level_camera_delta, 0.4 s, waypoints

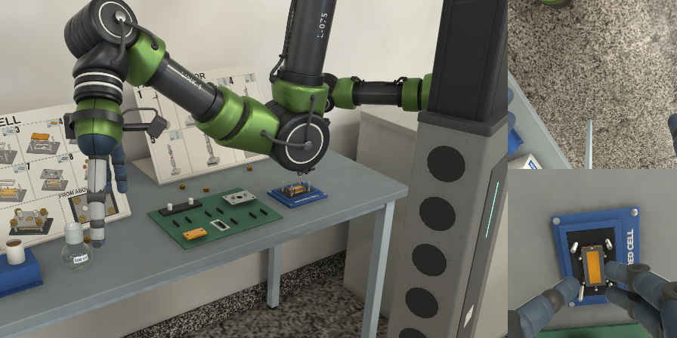R 137 601 1388, -1 100 0, 56 0 -83, 20, tips 0 -19 145, 12 18 146, -12 18 146. L -191 360 679, 0 100 0, 9 0 -100, 126, tips 0 75 145, 12 -74 147, -12 -74 147. Base. Camera 681, 1 40 92, 100 -2 0

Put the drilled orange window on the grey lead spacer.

R392488387513499506499t500500500i500499500m500499500 L500500500 B500500500
